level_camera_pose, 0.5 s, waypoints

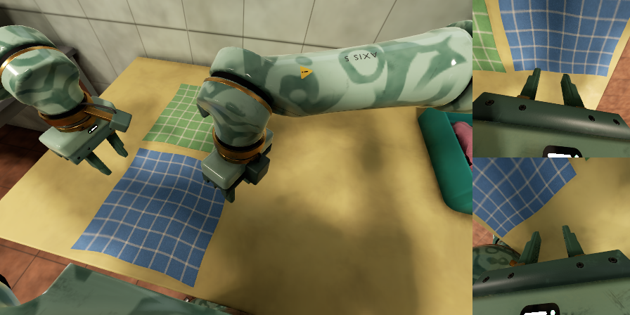R 4 351 181, 0 100 -1, 64 1 77, 41. L -257 361 246, 0 100 1, -42 0 -91, 39. Base. Head 15 55. Camera 1245, 0 82 57, 100 0 0
R501588295500600499564501577041 L436590311500600501458500409039 B500500500 E500500

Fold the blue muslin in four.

R485605290499600500523501597041 L428604306500600500475500403039 E499500
